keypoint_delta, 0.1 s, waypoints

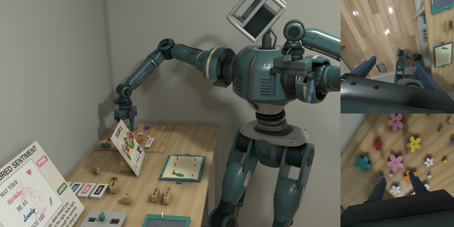R -244 721 1852, -1 100 1, 66 0 75, 62. L 373 382 1243, 0 100 0, -76 0 65, 110. Base. Camera 790, -1 33 95, 100 4 0

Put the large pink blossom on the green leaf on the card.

R477512515497500504503501498 L500500500 B500500500
